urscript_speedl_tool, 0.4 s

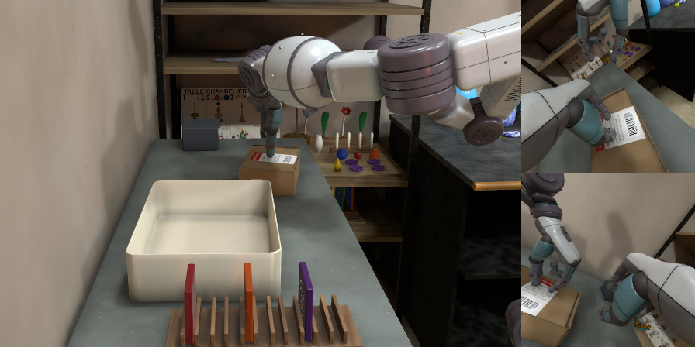R 106 325 1583, -49 87 10, -85 -50 19, 27, tips 21 26 153, 22 91 155, 9 55 93. L 28 411 1447, 1 100 2, -2 2 -100, 8, tips 21 -38 153, 24 -79 155, 9 -54 93. Base. Camera 504, 0 32 95, 100 -1 0

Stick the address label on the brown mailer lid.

speedl(in_tool([-0.006, 0.000, -0.002, 0.00, 0.00, 0.00]), a=5) # right
rq_move(197) # right
set_thumb([0.000, 0.000, 0.000]) # right
set_index([0.000, 0.000, 0.000]) # right
set_middle([0.000, 0.000, 0.000]) # right
speedl(in_tool([-0.016, 0.155, -0.129, 0.00, 0.00, 0.00]), a=5) # left
rq_move(198) # left
set_thumb([0.003, 0.026, 0.000]) # left
set_index([-0.002, -0.024, 0.000]) # left
set_middle([0.000, 0.000, 0.000]) # left
set_base([0.000, 0.000, 0.000])
